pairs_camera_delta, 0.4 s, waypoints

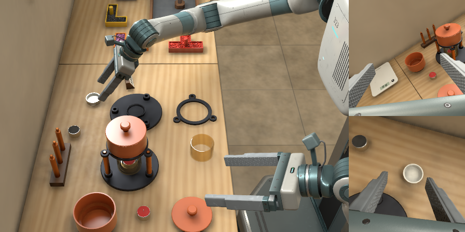R -240 -92 1517, -57 61 55, -13 -73 67, 74. L 100 134 959, -89 5 44, 36 -49 79, 128. Base. Camera 1122, 1 -68 -73

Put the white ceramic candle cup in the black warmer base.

R: position x=-31 y=+4 z=+22 rotation rx=-0.1 ry=-0.2 rz=+0.1 | L: position x=+0 y=+0 z=+0 | base forward=+0 left=+0 turn_left=+0.0
